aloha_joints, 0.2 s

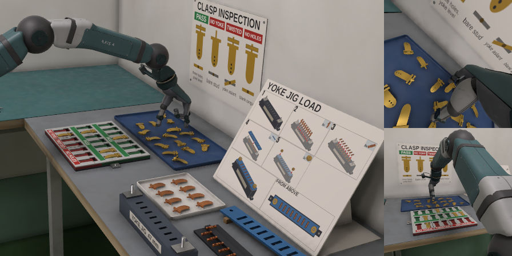R joints 68 50 59 45 0, 339 -649 41, -7 17 -98, 37 -91 -18, 57, tips 15 -2 125, 15 96 125, 6 44 74. Torso joints 475. Base. Camera -1359 -509 672, 93 -11 -35, -10 -99 6
[1.186, 0.879, 1.023, 0.779, 0.000, 0.59, 0.015, -0.002, 0.125, 0.015, 0.096, 0.125, 0.006, 0.044, 0.074, 0.475, 0.000, 0.000, 0.000]

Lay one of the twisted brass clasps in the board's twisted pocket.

[1.179, 0.882, 1.043, 0.761, -0.003, 0.59, 0.015, -0.002, 0.124, 0.015, 0.096, 0.126, 0.006, 0.044, 0.074, 0.475, 0.000, 0.000, 0.000]
